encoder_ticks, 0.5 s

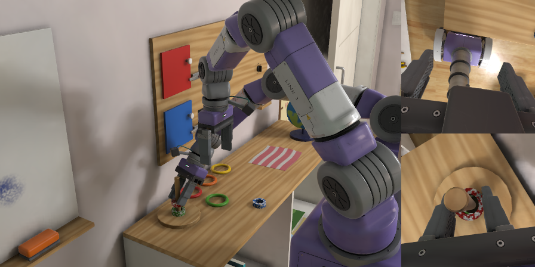R joints 5 75 -3 63 31 36 78, 620 -59 69, 20 55 -81, 94 -34 0, 38. L joints -29 34 -4 102 -19 54 38, 429 13 302, 0 0 -100, 0 -100 0, 94. Torso joints 388. Camera -126 910 782, 52 -77 -37, -83 -55 -2
2102,2899,2012,2760,2404,2457,2935,38,1719,2438,1999,3206,1828,2666,2479,94,388

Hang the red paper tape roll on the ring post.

2111,2929,2014,2733,2405,2455,2927,68,1719,2438,1999,3206,1828,2667,2479,94,388
